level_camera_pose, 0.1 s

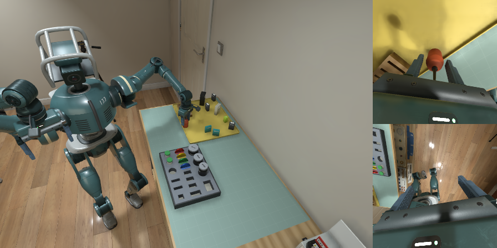R -438 530 477, 0 100 0, -73 0 -68, 110. L 16 934 1090, 0 100 1, -57 1 -82, 55. Base. Camera 984, 2 66 75, 100 -2 0
R391632369500600500427500432110 L504734523500600501443501418055 B500500500

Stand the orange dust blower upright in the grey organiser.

L504734523500600501444501417035
